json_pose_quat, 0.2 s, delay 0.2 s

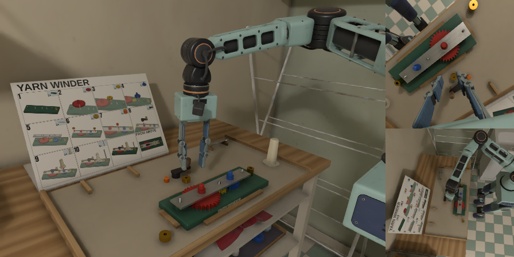R 481 148 91, 0 0 -100, 37 93 0, 41. Base. Camera -2 589 416, 70 -63 -34, -66 -75 4
{"arm": {"position": [0.481, 0.148, 0.091], "rotation": [0.002, -0.189, -0.982, 0.002], "gripper": 0.041}, "base": [0.000, 0.000, 0.000]}

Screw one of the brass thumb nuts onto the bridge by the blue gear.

{"arm": {"position": [0.503, 0.149, 0.072], "rotation": [-0.002, -0.024, -1.000, 0.002]}}
